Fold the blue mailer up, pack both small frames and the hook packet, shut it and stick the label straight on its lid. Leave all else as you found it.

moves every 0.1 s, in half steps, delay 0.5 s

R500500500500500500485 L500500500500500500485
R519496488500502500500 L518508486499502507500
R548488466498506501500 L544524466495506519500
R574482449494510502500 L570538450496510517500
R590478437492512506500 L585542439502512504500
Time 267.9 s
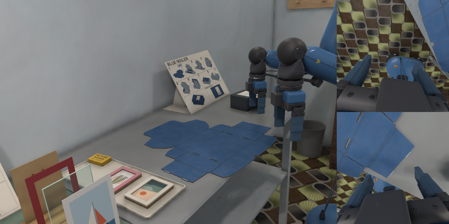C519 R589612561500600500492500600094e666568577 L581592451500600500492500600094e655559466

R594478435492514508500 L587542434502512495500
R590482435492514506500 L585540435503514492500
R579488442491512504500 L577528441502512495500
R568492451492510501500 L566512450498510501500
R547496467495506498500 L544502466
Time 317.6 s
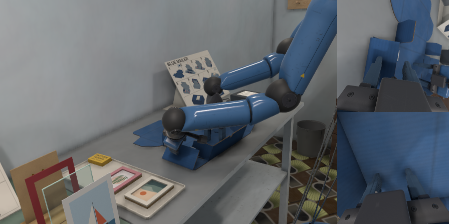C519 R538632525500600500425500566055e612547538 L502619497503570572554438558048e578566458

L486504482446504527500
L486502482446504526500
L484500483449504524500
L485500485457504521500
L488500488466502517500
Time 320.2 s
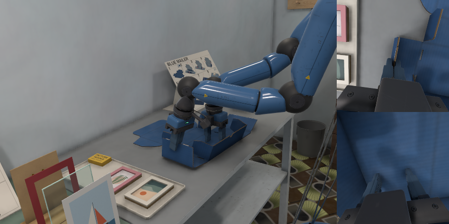C519 R538632525500600500425500566055e612547538 L498617490474596513568509573006e590570465

L522480530505500496500
L522486530
L520494526
L509500516
L501506506
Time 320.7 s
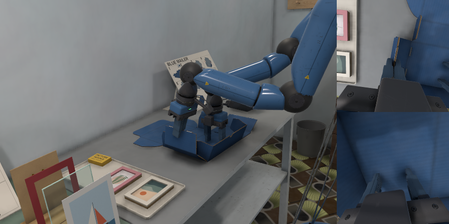C519 R538632525500600500425500566055e612547538 L502606495475596514568507573006e590570465

hold
hold
L488510492503500497510
L479512483503500497507
L474510474
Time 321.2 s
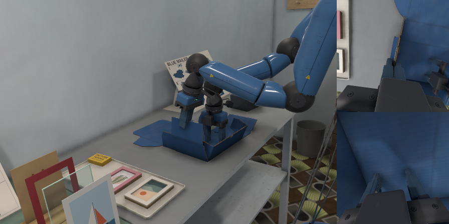C519 R538632525500600500425500566055e612547538 L508602501476596515567505574006e593570467

L469506470
L470496471
L472488480500504500500
L461482501496522502500
L448478527493542505500
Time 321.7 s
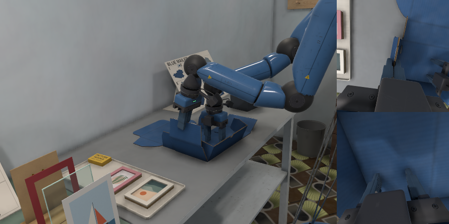C519 R538632525500600500425500566055e612547538 L506603499477596516568504574008e591570466

L445488543490558507500
L446502552488566507500
L448514555487566510500
L452522556486566513500
L454526555486566513500
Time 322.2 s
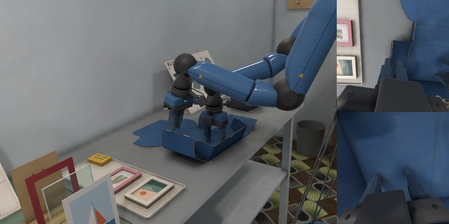C519 R538632525500600500425500566055e612547538 L497599495478596517576505565013e585568466

L454528555485566511500
L460538559485566511500
L470552561486566513500
L486570563488562512500
L499580557490554511500
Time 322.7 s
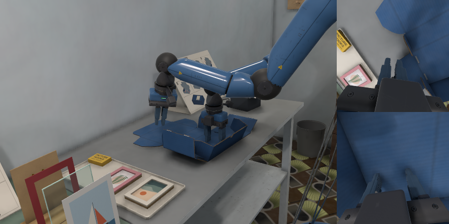C519 R538632525500600500425500566055e612547538 L484601510481596518598518507013e570561473

L512566534492538508500
L522546510495524504500
L513526501499512503500
hold
L496504500
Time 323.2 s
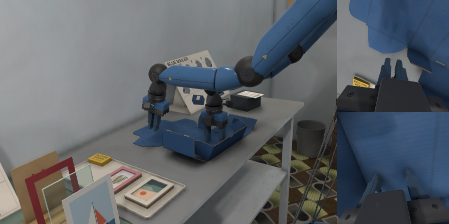C519 R538632525500600500425500566055e612547538 L478614527481597517581525447013e561552482

hold
hold
hold
L499504498
L500504496
L503498492503500501500
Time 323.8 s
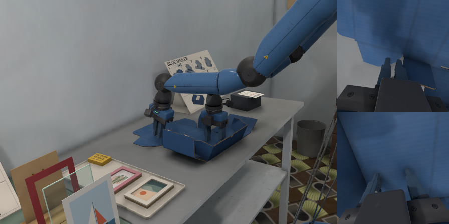C519 R538632525500600500425500566055e612547538 L482622529481597517571526434013e563553484

L508490488503500503500
L513482486504500505500
L514478483504500505500
L517478479507500506500
L524476474508500508500
L530480468508500508500
